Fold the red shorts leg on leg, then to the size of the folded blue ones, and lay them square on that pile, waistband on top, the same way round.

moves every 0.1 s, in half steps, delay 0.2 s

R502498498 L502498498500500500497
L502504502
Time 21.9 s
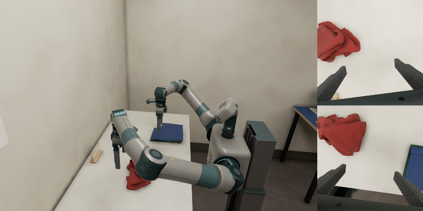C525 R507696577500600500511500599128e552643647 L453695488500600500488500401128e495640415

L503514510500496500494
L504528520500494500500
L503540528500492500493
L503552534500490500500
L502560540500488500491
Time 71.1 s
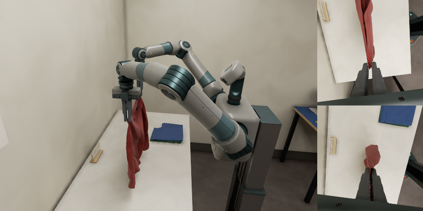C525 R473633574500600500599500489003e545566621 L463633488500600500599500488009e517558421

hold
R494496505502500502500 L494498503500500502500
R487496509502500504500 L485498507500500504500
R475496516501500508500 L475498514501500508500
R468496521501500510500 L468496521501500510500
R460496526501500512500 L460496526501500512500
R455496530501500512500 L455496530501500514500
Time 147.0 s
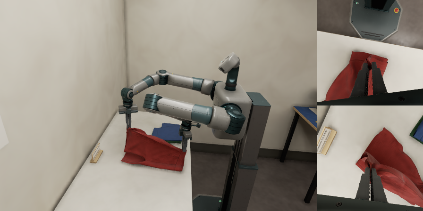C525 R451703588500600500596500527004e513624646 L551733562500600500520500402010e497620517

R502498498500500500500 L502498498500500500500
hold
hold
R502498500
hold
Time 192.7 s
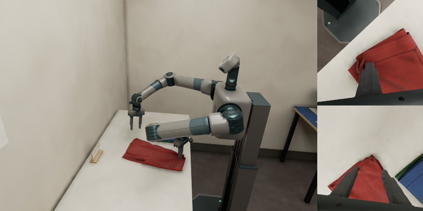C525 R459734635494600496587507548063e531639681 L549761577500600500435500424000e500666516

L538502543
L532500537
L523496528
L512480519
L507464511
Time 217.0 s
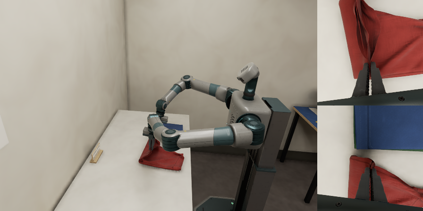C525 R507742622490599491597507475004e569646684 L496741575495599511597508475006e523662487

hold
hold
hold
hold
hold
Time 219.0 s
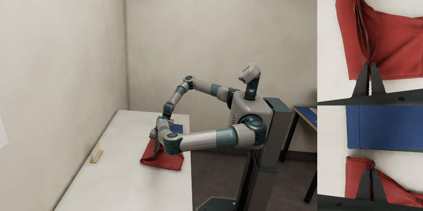C525 R513746621478597494595520476004e575648689 L502745573482597514595521476006e524663480

R537518490504500520500 L539520488504500520500
R537520490504500518500 L539520488504500520500
R537522490504500518500e513528509 L539524488504500518500
R537524490504500518500 L537524490504500518500
R535522491503500516500 L537524490503500516500
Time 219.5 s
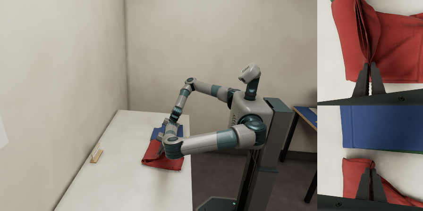C525 R520750620465593497591534476004e579654692 L509750571469594517591534476006e525667477

R533524491503500516500 L535524491503500516500
R531522493503500514500 L533522491503500514500
R529522493503500514500 L529522491503500514500
R527516493503500514500 L527520491503500514500
R524514494503500514500 L526516494503500514500
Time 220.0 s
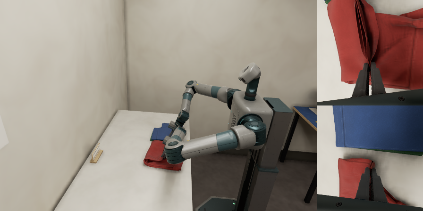C525 R526755618455589499587544477004e581661693 L516755570459589519587544477006e527673476

R522512494503500512500 L522512494501500512500
R516508495503500510500 L518508494501500510500
R512504495 L512504497
hold
hold
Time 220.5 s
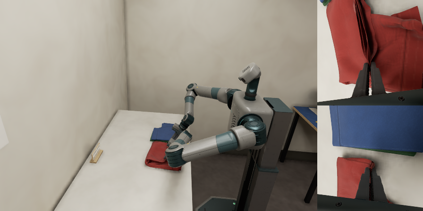C525 R530758617448586500583551478004e583667693 L520757569453586521583551478006e528678476

hold
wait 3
R502496500502498496510 L502498498502496496508
R502496500501494492522 L502496498503494492520
R504492498501494490500 L504492496503494488500
R508490495501496488500e488474497 L508490495501496488500
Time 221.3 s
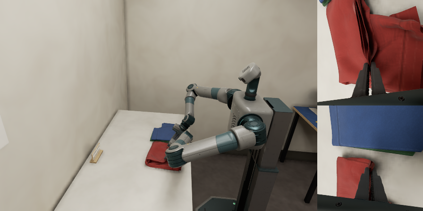C525 R530758617449586500584550479025e583667693 L520758569453586520583551479025e528679476

R512490495499498488500e490476497 L512490495499498488500
R516494495499500490500e492482499 L516494497497500490500
R522496494497500488500e496486498 L520496494497500488500
R526496494497500488500e496486498 L524496494497500488503e496486502
R527496493497500484500e496484498 L527496493497500486500
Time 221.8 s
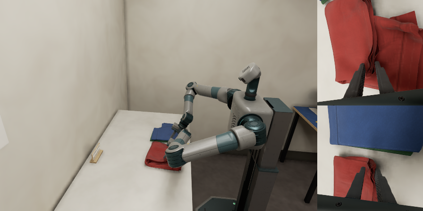C525 R532757617455590499588544481026e582663693 L522757568460589519588544480026e528677475

R529494493496500482505 L529492491497500484500
R531484493496500480500 L533484491496500480500
R531472491496500480506 L533472491496500478508
R527460491496500478500 L527460493496500478500
R518452494496500478507 L518454496496500478507
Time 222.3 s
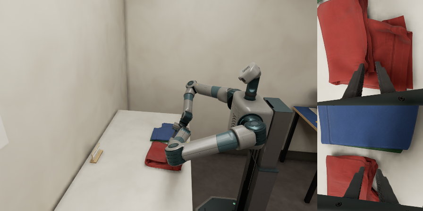C525 R537756616466594496592533480037e582659693 L527755567470594517592533480037e527673475

R500448500496500480500 L498448500496500480500
R480446504496500482507 L480448504496500482507
R463446508497500484500e487448491 L461448508497500484500e494472503
R451450509497500484506 L449452511497500484506e493462507
R444462507497500484500 L443462509497500484500e493466513
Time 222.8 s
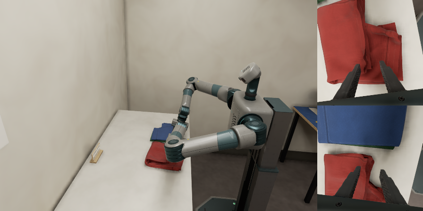C525 R538747616479598493596519479051e581649694 L528746567483598514596520479051e525666475

R442474507497500486503 L441472510497500486503
R442488505499500488500 L442486507497500488500
R442494505499500490500 L442494507499500490500
R442498503499500490500 L442498505499500490500
R442498501497500490505 L442500505499500490505
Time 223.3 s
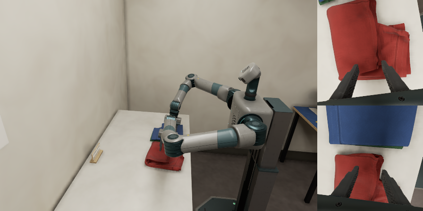C525 R526741618489599491597509479060e576644690 L516740569493599511597509478060e524661478

R444500501497500492500 L442500505499500492500
R444500501499500492500 L442500505499500492500
R446500501499500492500 L444500503497500492500
R446500499499500492504e460504462 L448500503497500492504
R450502499499500494500 L450502503
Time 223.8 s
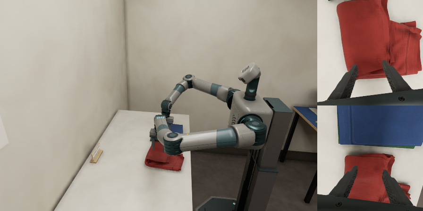C525 R516741619496599490598502479065e571645686 L505740571500599511598503478065e524661481

R452504499499500494500 L452502505500498496500
R458504498500500496500 L456504504500498496500
R460504498500500496503 L462502502500500496503
R466502497500500496500 L468502501500500496500
R472502499 L474502500500500496500
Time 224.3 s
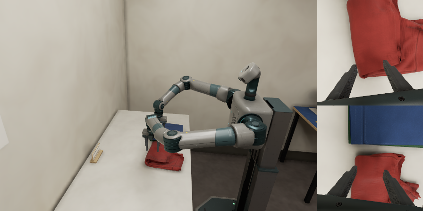C525 R504742619502599489598496479072e564646678 L494741572505599509598497479072e524662489

R484500498
hold
L500498498
hold
hold
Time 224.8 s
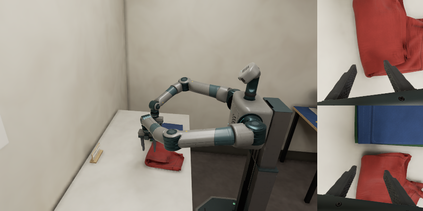C525 R500743619503599489598494479072e562647676 L489742573507599509598495478072e524663492

hold
hold
L500498498
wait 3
R500502496500500498500 L500502496
R498508496 L500508496500500498500
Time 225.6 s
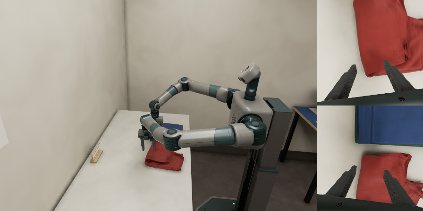C525 R500743619503599489598495479072e562647676 L489742572507599509598495479072e524663492

R495514494500500496500 L498516496
R495520492500500496497 L496520498500498496497
R493524493498500496500 L496526498500498496500
R495528492498498496500 L496528498497498494500
R495530492497498494500 L496532498497498494500
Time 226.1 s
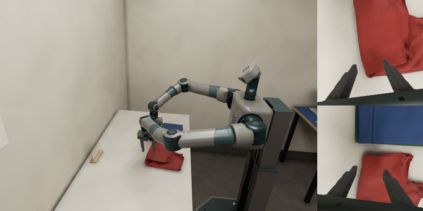C525 R498746618506599488597492479069e560650673 L488745572509599509598493479069e524665493

R495532492499498494500 L496534498497498494500
R497534494 L498538496
R500538496500498496500 L500538496500500496500
R502538496 L502538496
R502536498 L502536498
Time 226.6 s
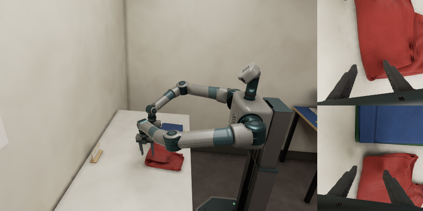C525 R497753617509599487597488480069e557655670 L487753572513599507597489481069e526669498

R504536498 L504536498
R502534500 L504534498
R502530498 L504530498
R504528498 L504528498
R504522498 L504524498
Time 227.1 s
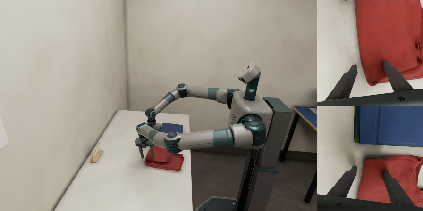C525 R497760617510599487597487481069e557659668 L487760572514599507597488480069e527673500

R504516498 L504518498
R502510498 L502510498
hold
hold
hold
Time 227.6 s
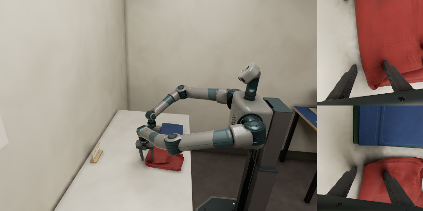C525 R498764617510599487597487481069e556662667 L487764572514599507597488480069e527676501

hold
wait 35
R502502500500500500493 L502500498500500500493
hold
hold
hold
